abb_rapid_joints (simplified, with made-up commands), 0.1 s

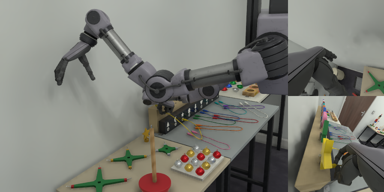R joints 40 -1 43 -33 -103 141, 553 -370 113, 16 -15 -98, -74 -67 -2, 0, tips 12 42 107, 22 55 110, 5 45 63, -12 43 55, -28 40 51. L joints 69 2 73 158 109 -166, 690 238 495, -6 9 -99, -86 -51 1, 96, tips 15 12 123, 26 -105 124, 5 -106 125, -16 -106 122, -40 -102 103. Torso joints 519. Base. Camera 62 1172 806, 35 -88 -34, -94 -35 -6
T_ROB_R: MoveAbsJ [40.1,-1.3,43.3,-33.0,-103.2,141.3], v10, fine, tool0;
T_ROB_R: g_MoveTo 0.0;
T_ROB_R: Set_thumb [11.6,42.2,107.1];
T_ROB_R: Set_index [21.6,55.2,110.4];
T_ROB_R: Set_middle [5.0,44.6,62.9];
T_ROB_R: Set_ring [-11.8,43.5,55.4];
T_ROB_R: Set_little [-27.8,40.3,50.5];
T_ROB_L: MoveAbsJ [68.9,1.7,72.6,157.7,109.2,-166.0], v10, fine, tool0;
T_ROB_L: g_MoveTo 96.0;
T_ROB_L: Set_thumb [15.0,12.0,123.1];
T_ROB_L: Set_index [25.9,-105.4,124.4];
T_ROB_L: Set_middle [5.0,-106.2,125.3];
T_ROB_L: Set_ring [-16.1,-106.3,121.7];
T_ROB_L: Set_little [-39.7,-102.0,103.2];
Set_torso [518.5];
Set_base [0.0,0.0,0.0];

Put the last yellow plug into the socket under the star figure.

T_ROB_R: MoveAbsJ [38.0,-1.5,46.8,-33.5,-103.8,140.4], v150, fine, tool0;
T_ROB_R: g_MoveTo 0.5;
T_ROB_R: Set_thumb [16.6,50.2,102.1];
T_ROB_R: Set_index [20.6,41.0,102.3];
T_ROB_R: Set_middle [5.0,44.4,63.0];
T_ROB_R: Set_ring [-11.6,43.6,55.4];
T_ROB_R: Set_little [-27.4,39.7,51.0];
T_ROB_L: MoveAbsJ [69.1,1.6,72.3,157.7,109.0,-165.9], v20, fine, tool0;
Set_base [0.3,-0.1,0.0];
